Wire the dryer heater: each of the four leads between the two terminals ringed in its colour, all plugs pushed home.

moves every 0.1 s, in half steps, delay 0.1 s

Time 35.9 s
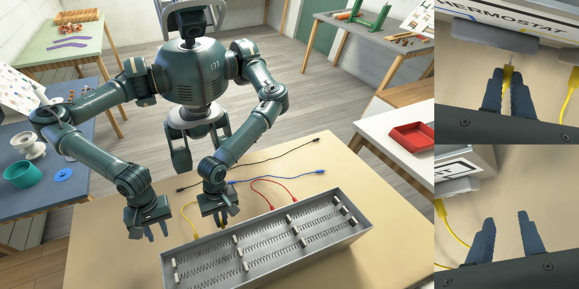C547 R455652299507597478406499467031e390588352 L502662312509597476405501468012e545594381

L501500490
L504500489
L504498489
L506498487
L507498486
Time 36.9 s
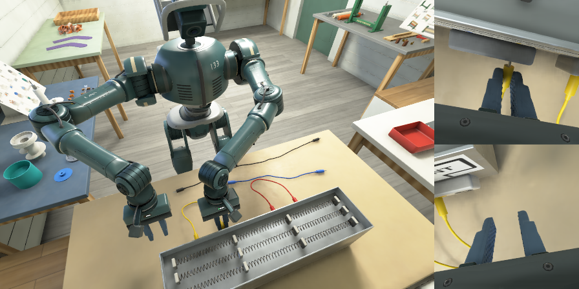C547 R455652300507597478406499467031e390588352 L502662309509597479405501468012e541596380

hold
hold
hold
L512500472
L513500468
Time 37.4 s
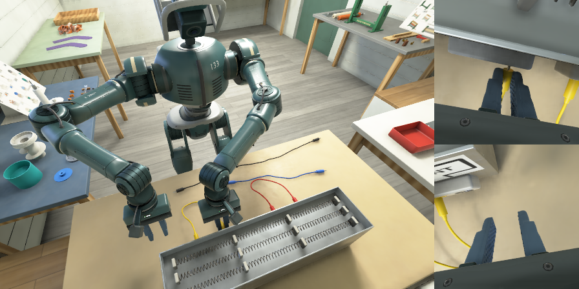C547 R455652300507597478406499467031e390588352 L503662308509597479405502468012e540596380

hold
hold
hold
L504500489496500499500
L501500498498500499510
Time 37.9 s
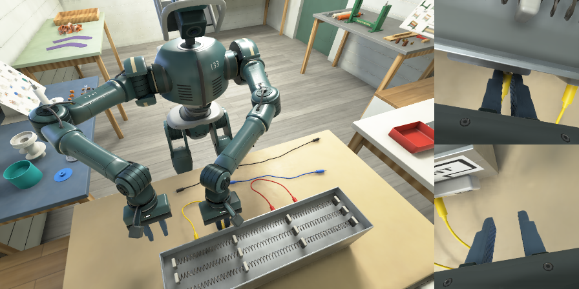C547 R455652300507597478406499467031e390588352 L503662307509597478405501468012e539597380

L500500500500500500506
hold
hold
L499500504498500499500
L495502515496500499500
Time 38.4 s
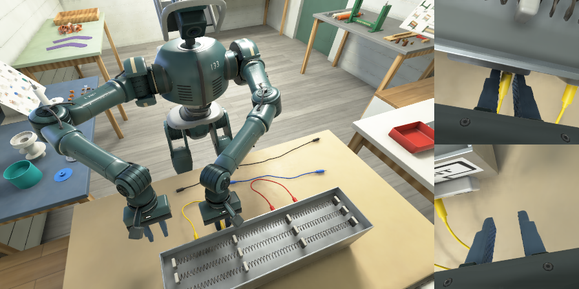C547 R455652299507597478406499467031e390588352 L503662307509597479405501468018e540596380

L490504528494500500500
L487506538
L487506538
L492504525
hold
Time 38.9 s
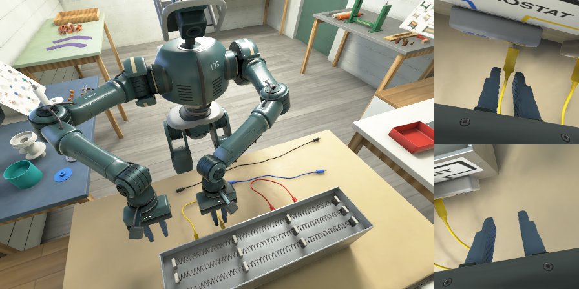C547 R455652299507597478406499467031e390588352 L501663315509597475405501468018e546594381

L499500502500500500500
L500500500500500500482
hold
hold
hold
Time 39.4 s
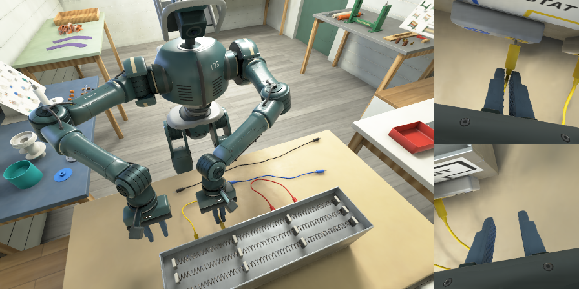C547 R455652299507597478406499467031e390588352 L501663315509597475405501468006e547594381

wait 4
L501500498
L502500494
L504500489
L506500483
L508500477
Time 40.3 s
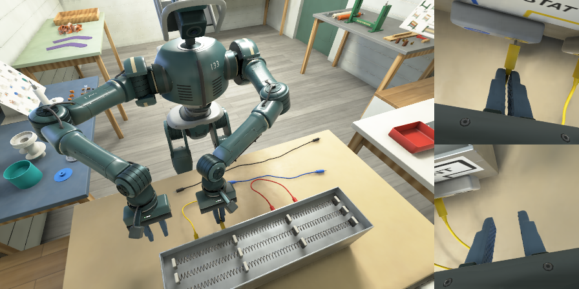C547 R455652300507597478406499467031e390588352 L501663315509597477405501468005e546594381

L510500472
L513500468
L514502465
L516502461
L516502461490498499500
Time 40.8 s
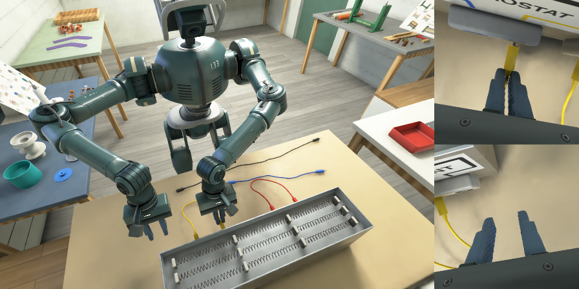C547 R455652300507597478406499467031e390588352 L501663314508597479405501468007e544595381

hold
L515500463
hold
hold
L517500463
hold
L519498464
hold
L521498465
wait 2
L522496465
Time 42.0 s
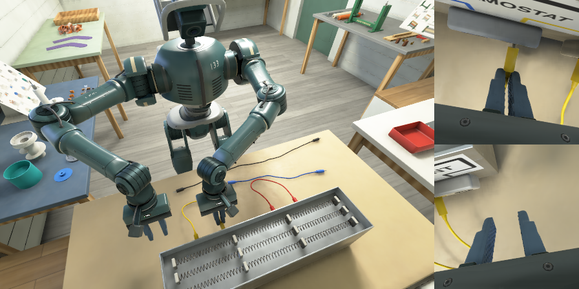C547 R455652300507597478406499467031e389588352 L501663314508598480405501468006e544595380

L522494465
L520494471
L520494473
L520492473
hold
hold
